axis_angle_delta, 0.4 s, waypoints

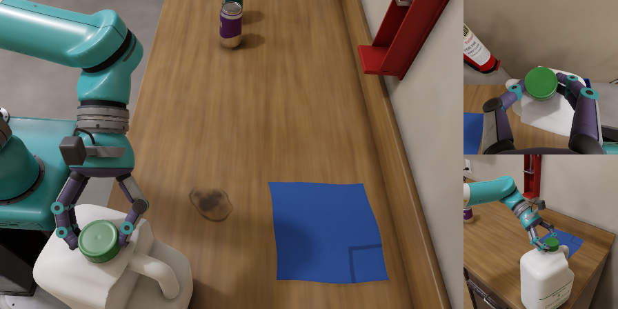R 421 -255 1188, 4 -82 -57, -100 -5 0, 39, tips 0 -26 121, 10 27 123, -10 27 122. Camera 568 -409 1596, 1 58 -82, 100 5 4

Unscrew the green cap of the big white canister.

position: 0.3 -0.3 -1.5; rotation: 0.14 0.02 0.99 6.1; gripper: 2.4; thumb: 0.0 4.1 -2.3; index: 0.0 -3.5 -1.5; middle: 0.0 -3.5 -1.4
